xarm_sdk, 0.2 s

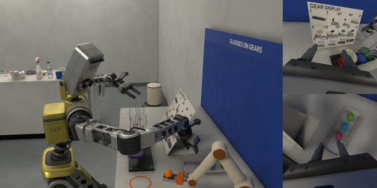R 569 -314 109, 44 22 -87, 45 -89 0, 42. L 443 229 241, 69 -53 -50, -61 -79 0, 79. Base. Camera 5 -1307 769, 28 91 -31, 95 -30 -2
right.set_servo_cartesian([569.4, -314.3, 109.3, -179.8, -29.4, 26.5])
right.set_gripper_position(325)
left.set_servo_cartesian([443.3, 229.2, 240.9, -179.9, -60.1, -37.6])
left.set_gripper_position(609)
base.move(0.0, 0.0, 0.0)

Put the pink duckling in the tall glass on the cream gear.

right.set_servo_cartesian([594.0, -335.3, 82.3, -180.2, -30.1, 28.7])
left.set_servo_cartesian([443.3, 229.2, 241.2, -179.9, -60.1, -37.6])
base.move(-0.2, -0.1, 0.0)
